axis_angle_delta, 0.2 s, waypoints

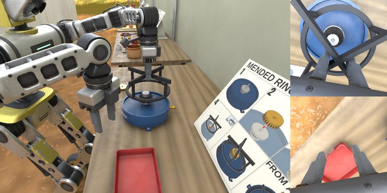R 446 -223 138, 0 0 -100, 25 97 0, 50. L 515 40 174, 0 0 -100, -30 95 0, 31. Base. Camera 644 -582 458, -19 84 -51, 98 22 -1

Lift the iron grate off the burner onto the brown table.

right position: -0.1 0.0 0.0; rotation: 0.00 0.00 -1.00 26.8
left position: 0.8 4.9 1.7; rotation: -0.30 -0.49 0.82 0.1; gripper: 2.0
